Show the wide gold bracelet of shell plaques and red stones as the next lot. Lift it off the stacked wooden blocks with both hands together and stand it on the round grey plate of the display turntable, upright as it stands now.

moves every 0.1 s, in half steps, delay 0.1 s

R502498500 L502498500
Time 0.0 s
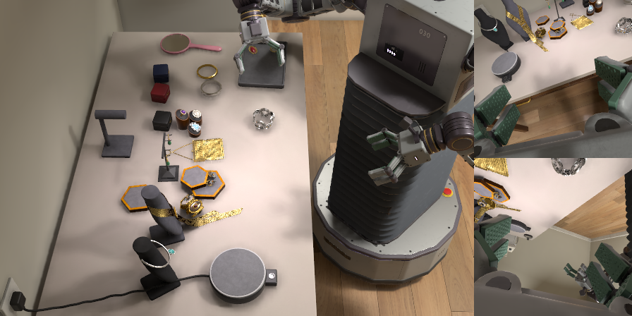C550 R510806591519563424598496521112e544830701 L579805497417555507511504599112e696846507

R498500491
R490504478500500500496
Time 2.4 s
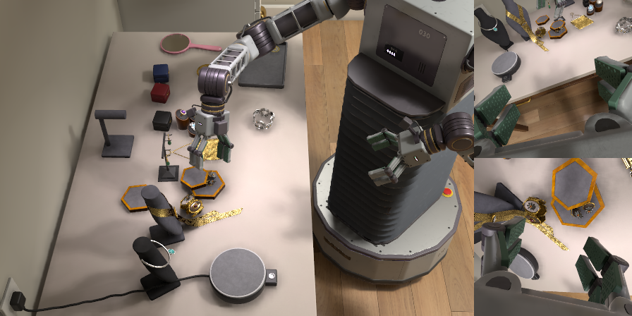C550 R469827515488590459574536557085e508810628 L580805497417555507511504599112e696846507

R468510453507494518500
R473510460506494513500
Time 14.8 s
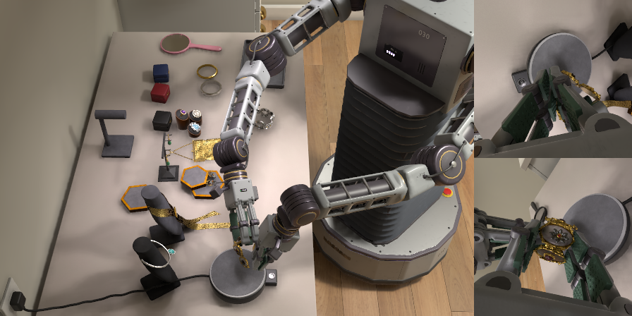C550 R495831453516546413464585538046e517803600 L504834438459591494409459496004e618795488

R495516473498498502500 L493518474498496502500
R498514481 L495516485
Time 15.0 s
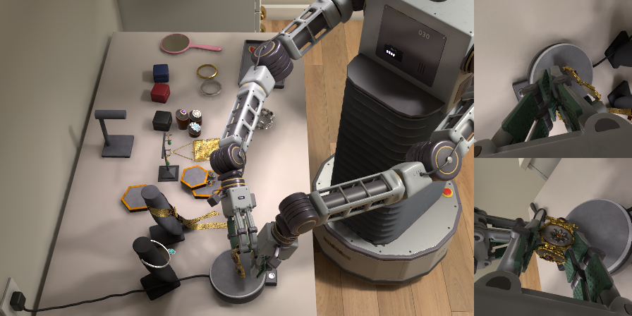C550 R494833450517545413464585537046e521802595 L503836435458591493409458495004e615792489

R500512490 L500514492498498500500
R503504496500500500500 L502508498
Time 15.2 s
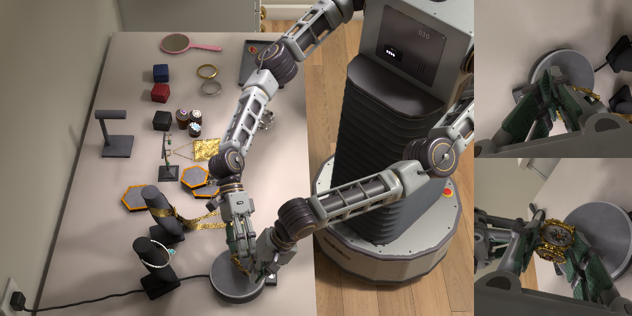C550 R494835448517545413463585537046e523802592 L503838433458591493409458495004e614791490

hold
hold
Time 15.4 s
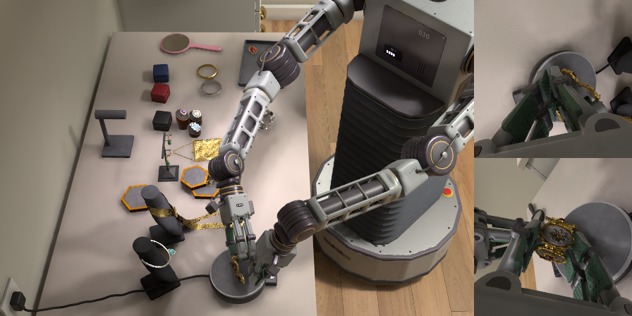C550 R494835448517546413463585537046e524802591 L503838433458591493409458494004e613791491

hold
hold
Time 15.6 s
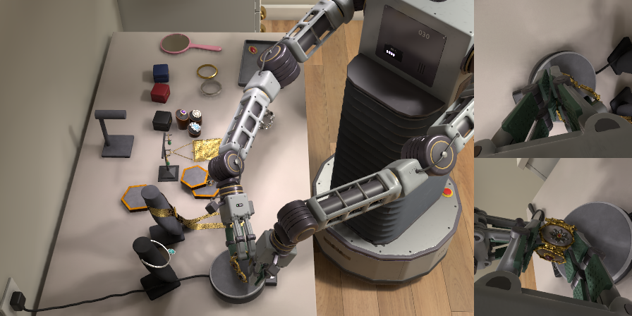C550 R494835448517546413463585537046e524802591 L503838433458591493409458495004e613791491

hold
hold
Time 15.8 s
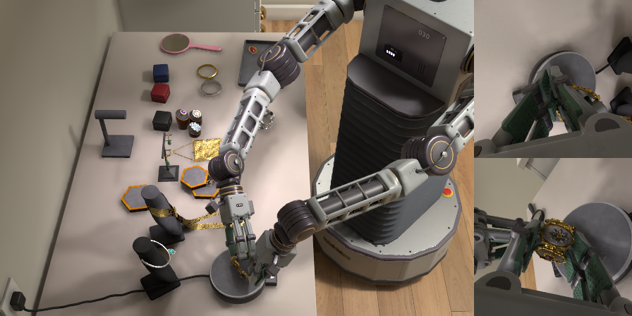C550 R494835448517546413463585537046e524802591 L503838433458591493409458495004e613791491

hold
hold
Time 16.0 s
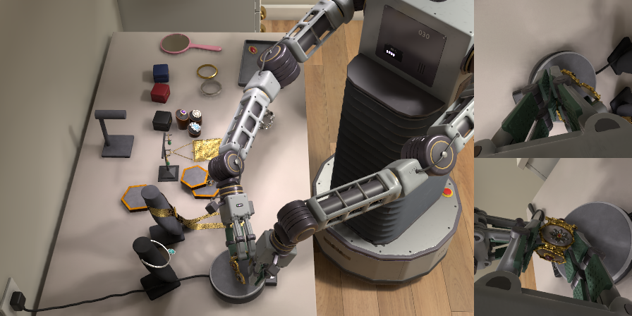C550 R494835448517546413463585537046e524802591 L503838433458591493409458495004e613791491

hold
hold
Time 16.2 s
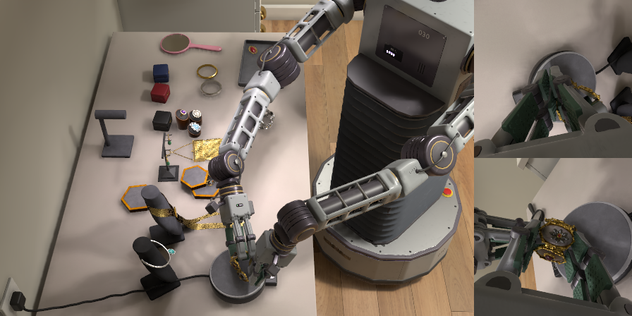C550 R494835448517546413463585537046e524802591 L503838433458591493409458495004e613791491

hold
hold
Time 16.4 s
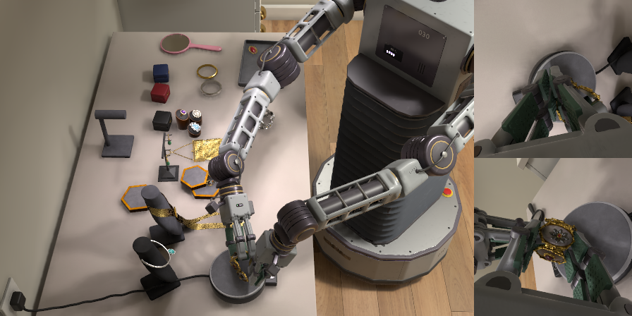C550 R494835448517546413463585537046e524802591 L503838433458591493409458495004e613791491

hold
hold
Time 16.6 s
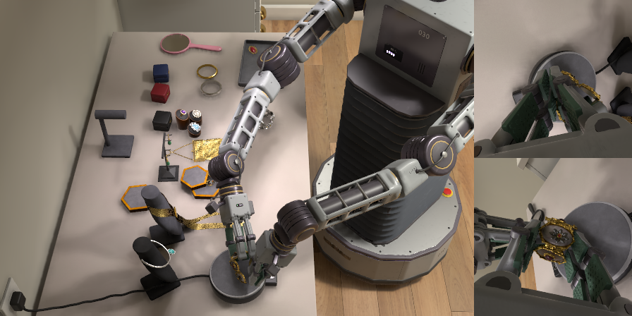C550 R494835448517546413463585537046e524802591 L503838433458591493409458495004e613791491

hold
hold
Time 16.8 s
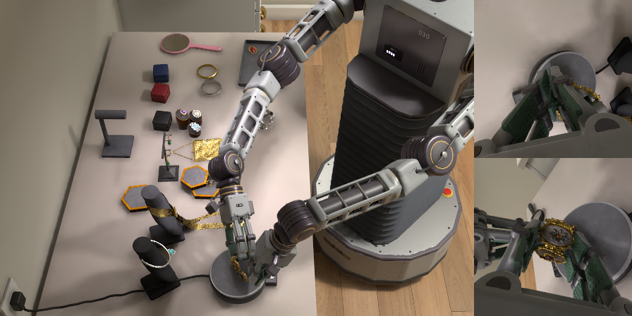C550 R494835448517546413463585537046e524802591 L503838433458591493409458495004e613791491

hold
hold
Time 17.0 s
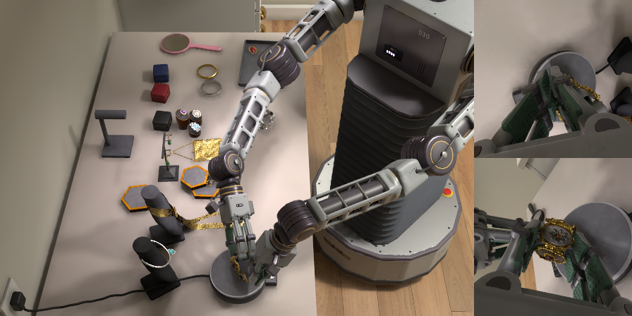C550 R494835448517546413463585537046e524802591 L503838433458591493409458495004e613791491

hold
hold
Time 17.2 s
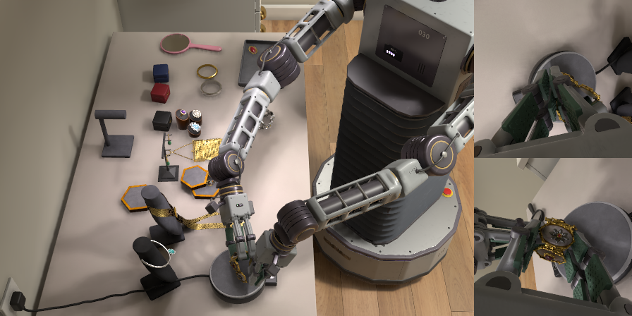C550 R494835448517546413463585537046e524802591 L503838433458591493409458495004e613791491

hold
hold
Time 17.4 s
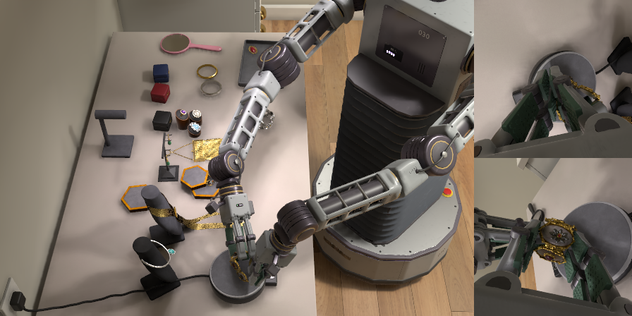C550 R494835448517546413463585537046e524802591 L503838433458591493409458495004e613791491

hold
hold
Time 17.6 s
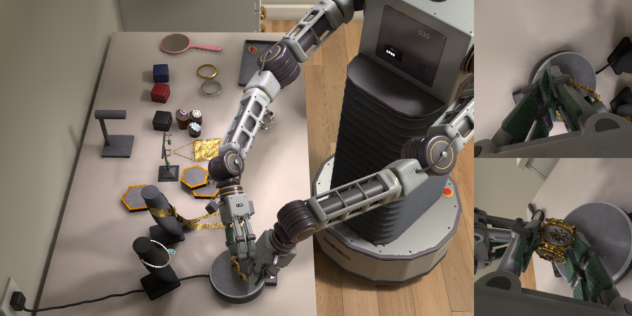C550 R494835448517546413463585537046e524802591 L503838433458591493409458495004e613791491

R507504505 L505506507
R507510505500500500500 L507512507
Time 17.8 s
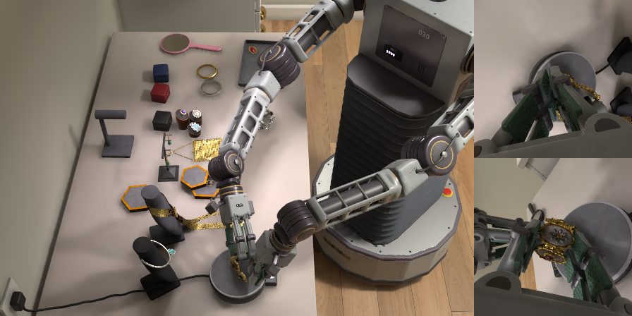C550 R494835448517546413463585537046e524802591 L503838433458591493409458495004e613791491

R507512505 L507514505500498500500
R507506505502500500500 L505510505
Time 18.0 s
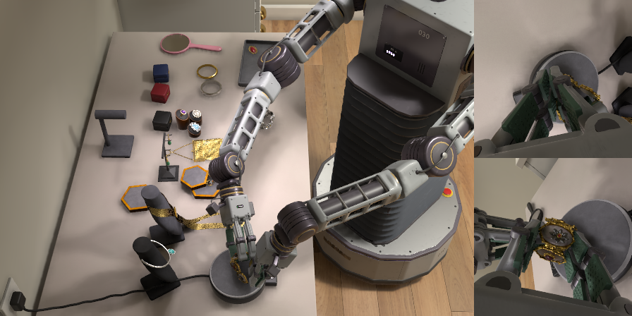C550 R494837448517545412463585537046e524802591 L503840433458590492410458494004e614792490

R507506505
R505506505 L503508507500500498500
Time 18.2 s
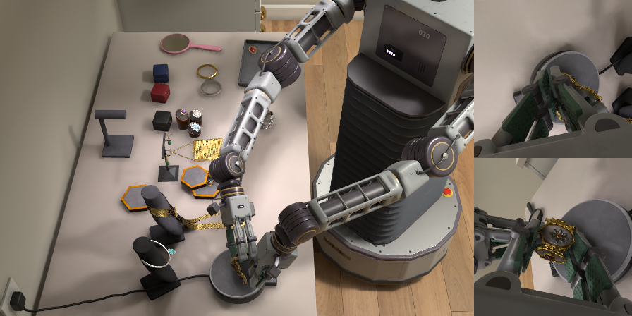C550 R494837448516546413462585537046e524802591 L503840433458590493410457494004e614792491

R505506505
hold
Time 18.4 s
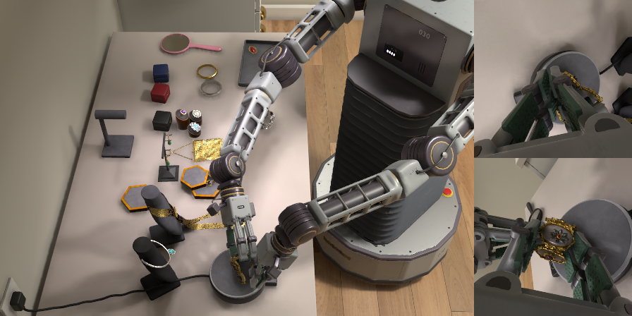C550 R494837448517546413462585537046e525803591 L503841433458591493410458494004e613791491

hold
hold
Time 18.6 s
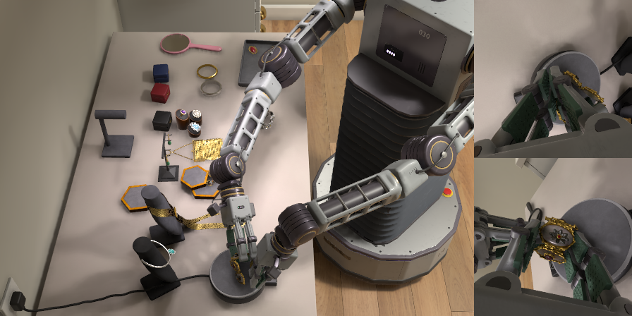C550 R494837448517546413462585537046e525803591 L503841433458591493410458494004e613791491

hold
hold
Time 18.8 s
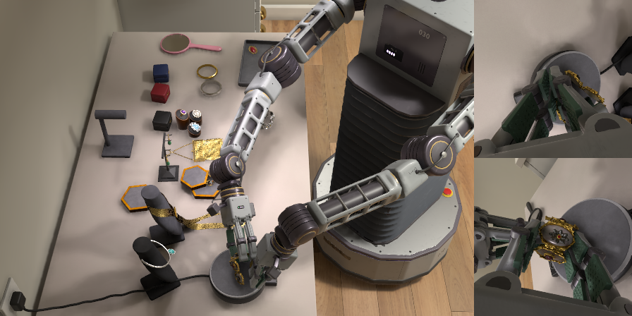C550 R494837448517546413462585537046e525803591 L503841433458591493409458494004e613791491

hold
hold
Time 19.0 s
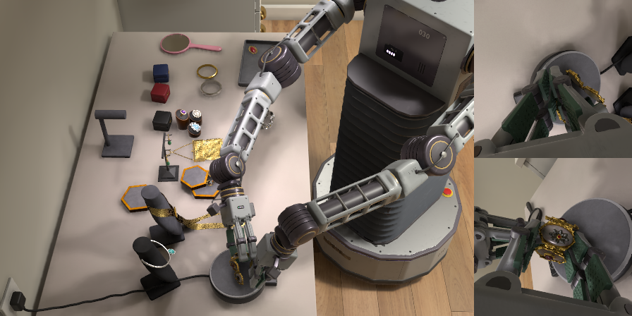C550 R494837448517546413462585537046e525803591 L503841433458591493409458494004e613791491

hold
hold
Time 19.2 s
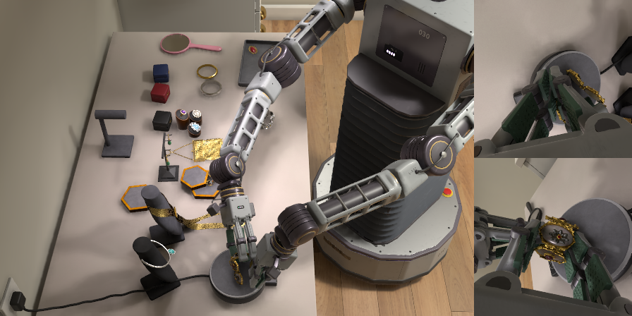C550 R494837448517546413462585537046e525803591 L503841433458591493409458494004e613791491

hold
hold
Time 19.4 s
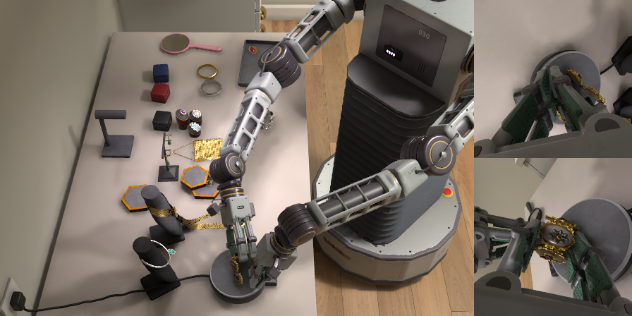C550 R494838448517546413462585537046e525803591 L503841433458591493409458494004e613791491

hold
hold
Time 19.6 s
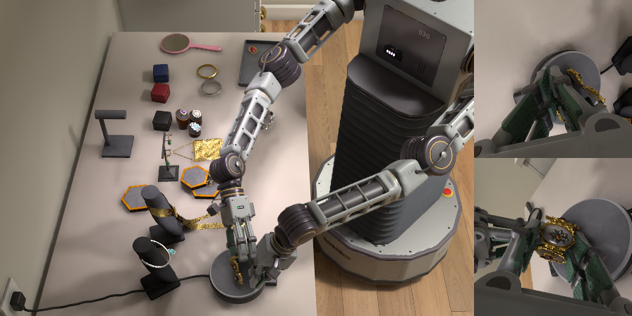C550 R494838448517546413462585537046e525803591 L503841433458591493409458494004e613791491

hold
hold
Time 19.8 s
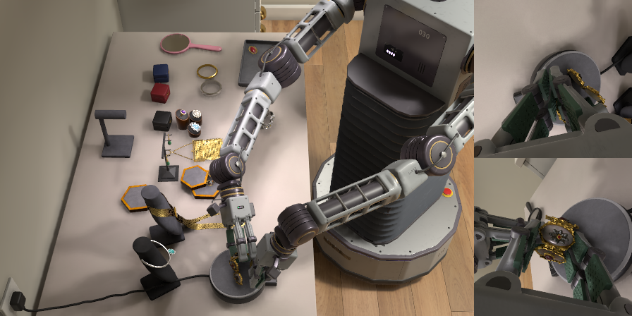C550 R494838448517546413462585537046e525803591 L503841433458591493409458494004e613791491

hold
R505498505 L505498507
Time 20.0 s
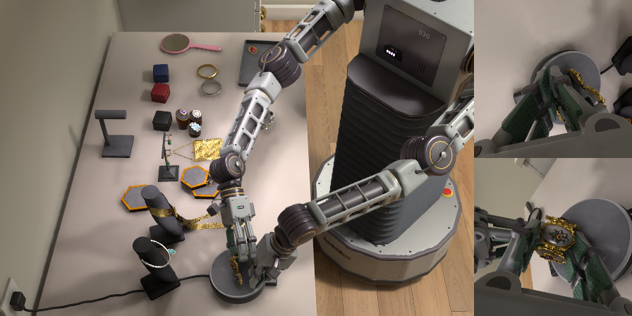C550 R494838448517546413462585538046e525803591 L503841433458591493409458494004e613791491

R506496503500500500504 L505496505
R506494503
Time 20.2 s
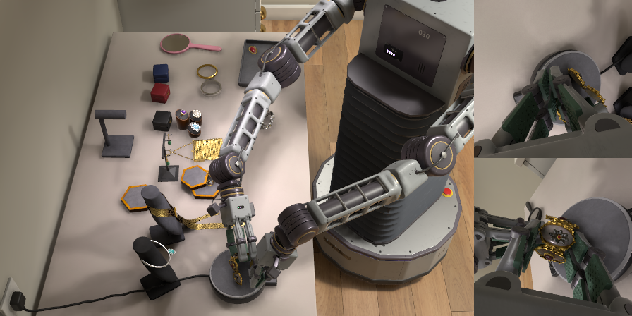C550 R494837448517546413462585538046e524802591 L503841433458591493409458494004e613792491

R505494505500500500510
L505496507
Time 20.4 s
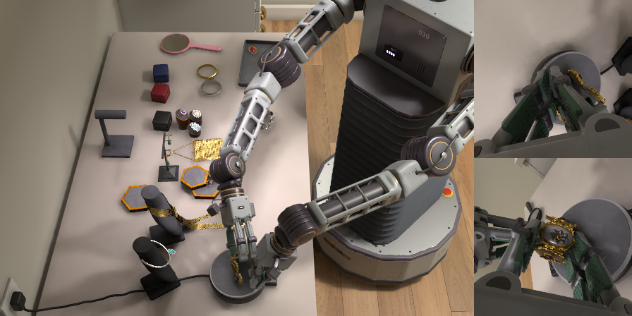C550 R495837447517546413462585537054e524802591 L503841433459591493409458494004e613791491

hold
hold
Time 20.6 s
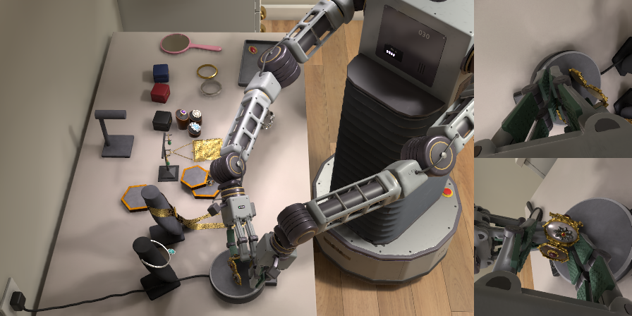C550 R494837448517546413462585538057e524803591 L503841433459591493409458494004e613792491

hold
R501494516 L503494505494506497500
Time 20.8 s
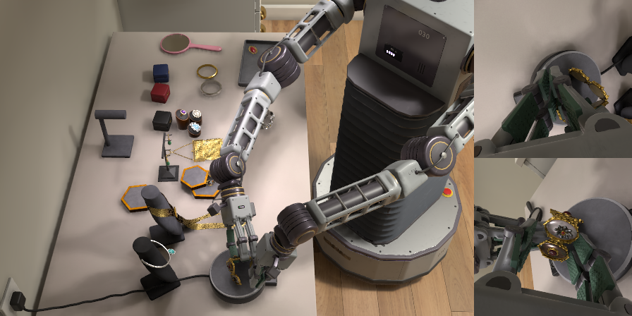C550 R494837448517546413462585538057e524803591 L503841433459591493409458494004e613792491

R499490528 L501490506489510492500
R492486543503502496500 L496486511482514488500
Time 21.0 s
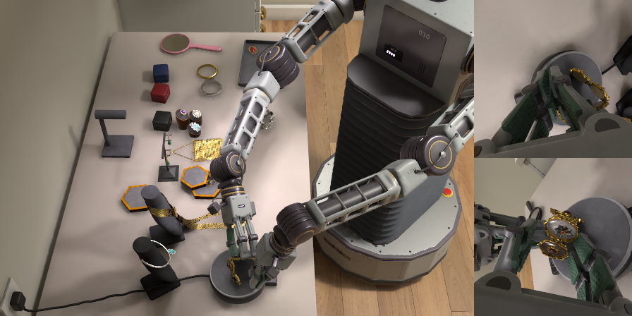C550 R494837450517546413462585538057e522804595 L503841433461592491408461499004e611789492

R487484555506504491500 L495486513476518485500
R486488562509508487500 L497488514472520484500
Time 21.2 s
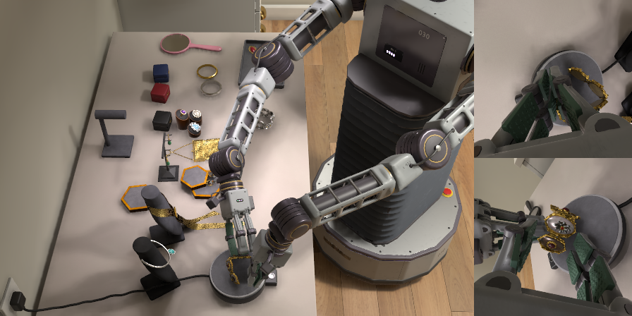C550 R493835455517548414465585540057e518804601 L501840433465593486406466508004e608787495

R486492562511508484500 L497488514470518486500
R487498557513508484500 L500488512470518486500
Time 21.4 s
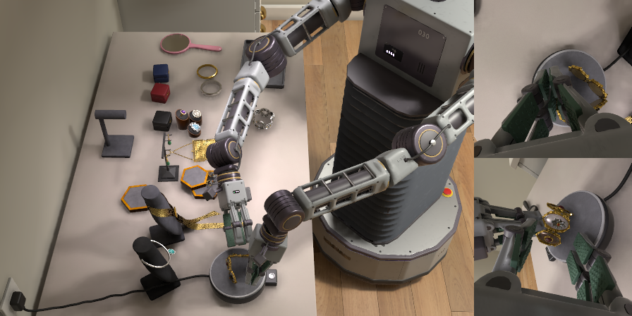C550 R491835462517550415472585544057e513804607 L500839435469592478405473518004e608787496

R486504550513508484500 L498490512470516486500
R490510543513508486500 L494490511468514488500
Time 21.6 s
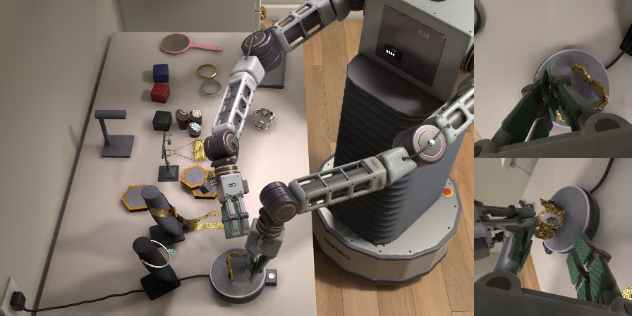C550 R489836467517553417478584549057e511803612 L500838435473591469406481526004e607788496

R493514537511506488500 L492492511468512488500
R495512526508504491500 L492494509470510488500
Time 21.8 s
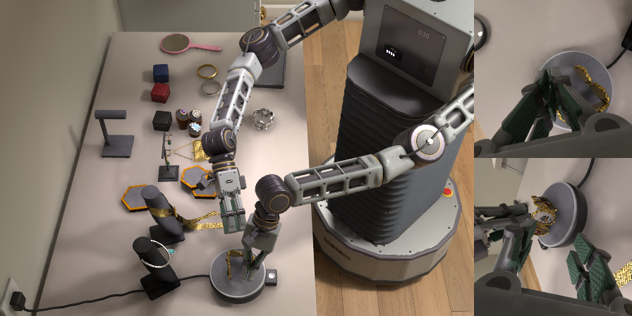C550 R488837471517556419483583553057e510803614 L498837436475588459406489533004e607788497

R497512518505502493500 L492496509473506491500
R500508510 L495498507479504494500
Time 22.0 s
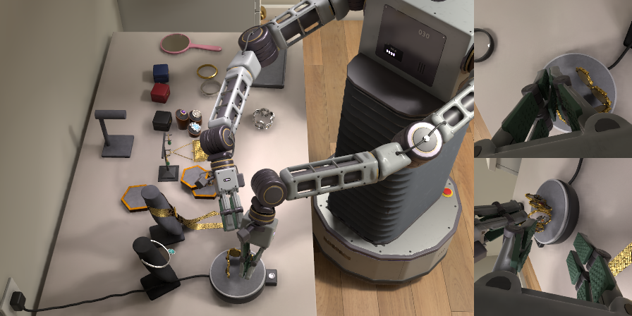C550 R488839473518557420486582555057e509803615 L497836437478584451407496536004e606788498

R501504506502502498500 L499500506487502495500
L504502503492500498500
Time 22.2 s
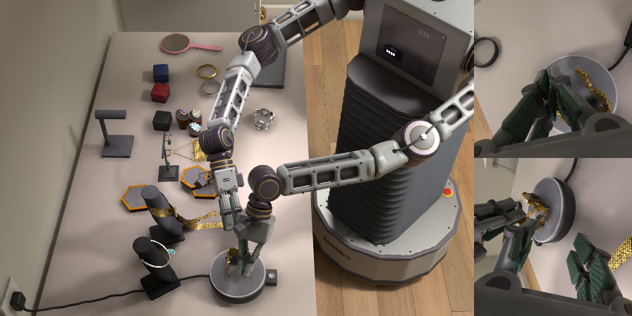C550 R487840474518557420487582556057e509804616 L496836437479582447407500537004e605789499

R502496500500500500500
hold
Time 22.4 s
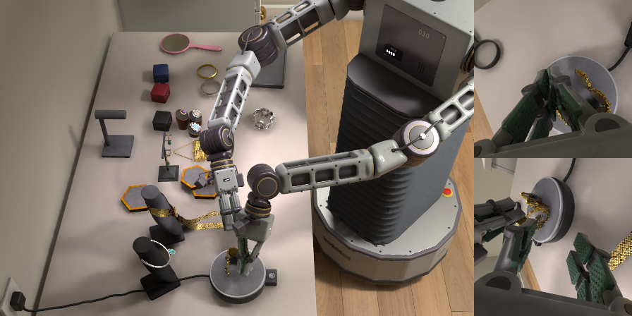C550 R487840474518557420487582556057e509804616 L496836437479581445407501537004e605789499

hold
L504504501
hold
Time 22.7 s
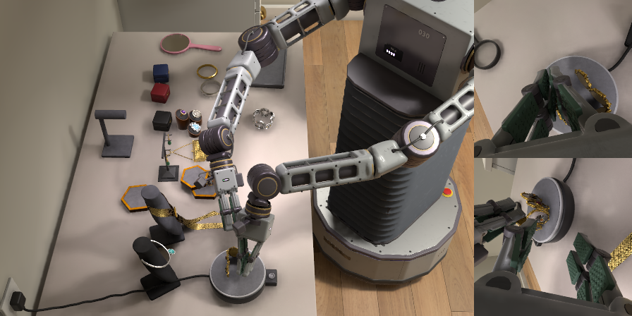C550 R487840474518557420487582556057e509804616 L496836437479581445407501537004e605789499

L504502501
L504500501
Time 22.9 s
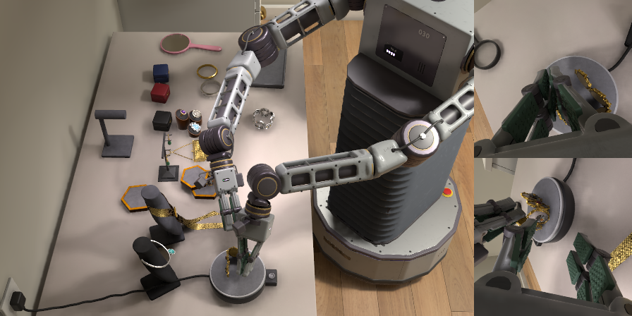C550 R487840474518557420487582556057e509804616 L496836437479581445407501537004e605789499

L504498501
L506498501502500500515
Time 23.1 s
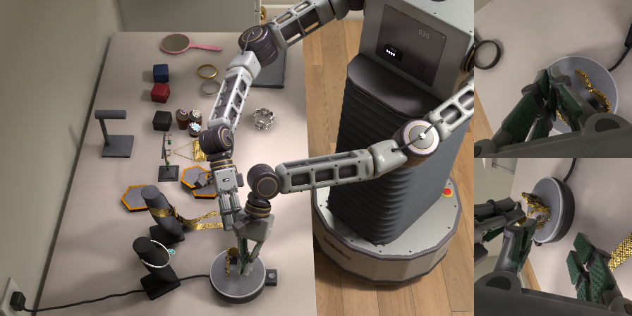C550 R487840474518557420487582556057e509804616 L496836437479581445407501537004e605789499

hold
hold
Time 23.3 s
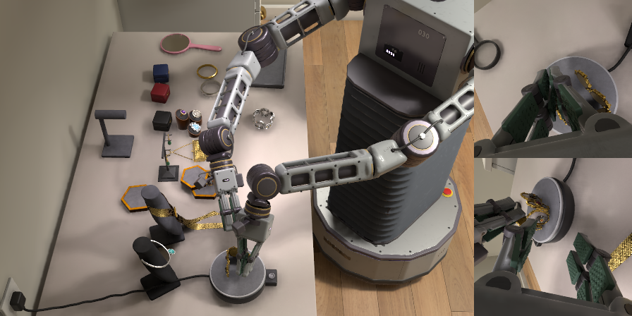C550 R487840474518557420487582556057e509804616 L496836437479581446407501537015e605789499

L506496503
L506494503
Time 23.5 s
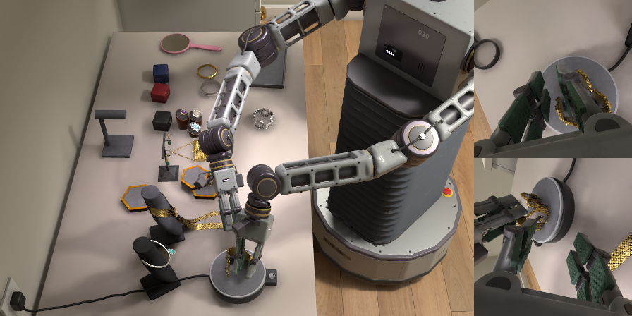C550 R487840474518557420487582556057e509804616 L496836437479582446407501537021e605789499

L507484507
L508472510
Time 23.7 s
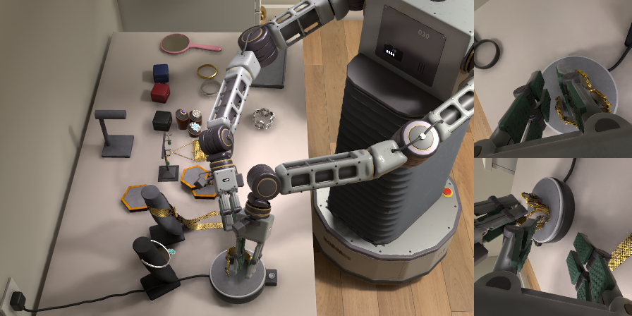C550 R487840474518557420487582556057e509804616 L496836437479582446407500537021e606789498

L511458514
L512450521500500500511
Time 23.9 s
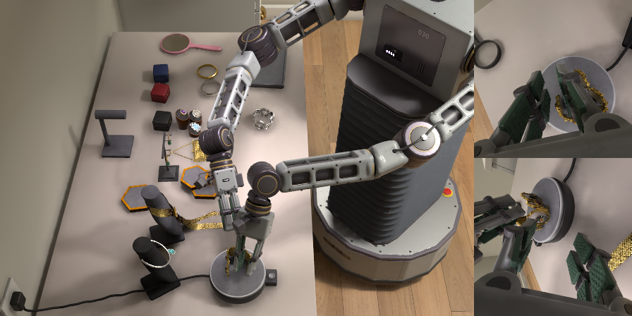C550 R487840474518557420487582556057e509804616 L497833438479581446407500537021e607788496

L513444525
L515444527500498500527
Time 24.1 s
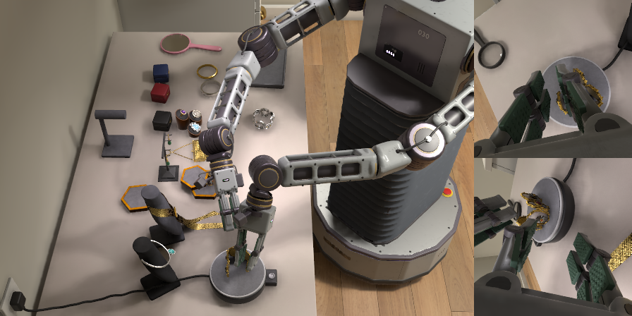C550 R487840474518557420487582556057e509804616 L497827441479581446407500537028e609787494

L515444527
L515444529500500500522
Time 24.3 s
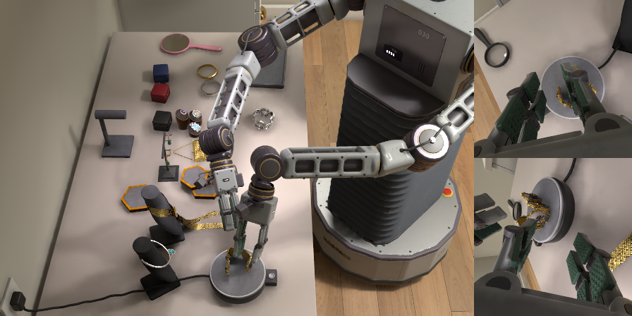C550 R487840474518557420487582556057e509804616 L499822443479581446407500536048e610786492

L515446527
L513448525500500500515
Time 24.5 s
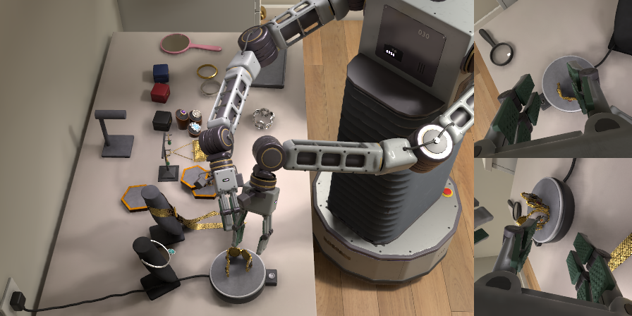C550 R487840474518557420487582556057e509804616 L500816447479581445407500537062e612784491

L512454525
L512458523500500500510
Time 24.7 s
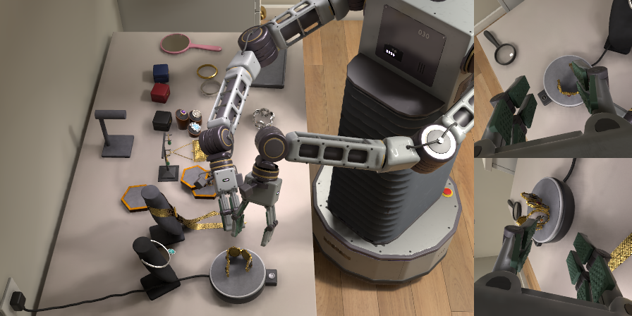C550 R487840474518557420487582556057e509804616 L501811449478581445407500537073e612783490

L511462518
L509470516
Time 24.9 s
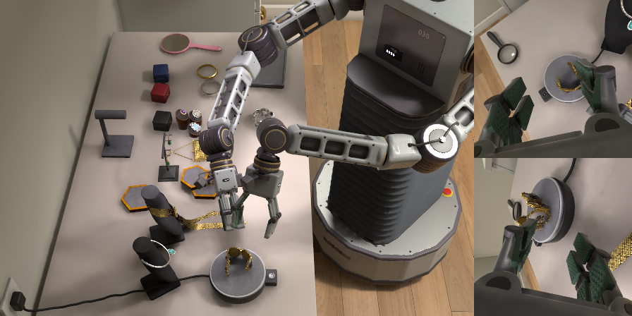C550 R487840474518557420487582556057e509804616 L502807451478581445407500537080e613782489

L506484509
L503494505
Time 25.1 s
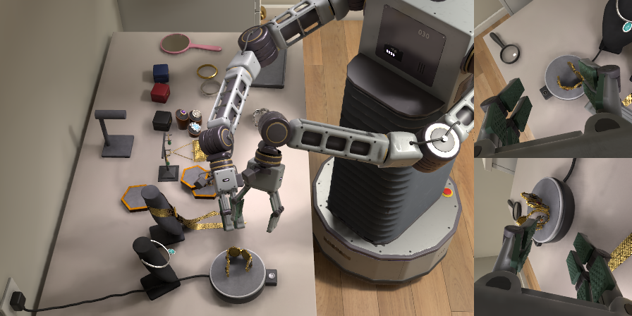C550 R487840474518557420487582556057e509804616 L502804453478581445407500537081e613781489

hold
hold
